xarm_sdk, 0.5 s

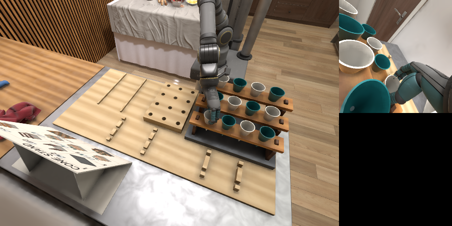R 527 87 146, 0 3 -100, 88 47 1, 40, tips 13 11 105, 18 64 106, 4 64 105. Base. Camera 955 96 636, -59 -24 -77, -39 92 1
arm.set_servo_cartesian([527.5, 87.2, 145.8, 179.3, -1.3, 118.3])
arm.set_gripper_position(423)
arm.move_thumb(13.0, 11.2, 104.7)
arm.move_index(17.7, 63.9, 105.5)
arm.move_middle(3.8, 63.8, 105.2)
base.move(0.0, 0.0, 0.0)

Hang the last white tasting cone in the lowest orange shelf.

arm.set_servo_cartesian([527.1, 87.2, 165.3, 179.4, -1.3, 118.3])
arm.set_gripper_position(497)
arm.move_thumb(13.1, 7.3, 104.7)
arm.move_index(17.9, 67.9, 105.5)
arm.move_middle(3.7, 67.8, 105.3)
base.move(0.1, 0.0, 0.0)
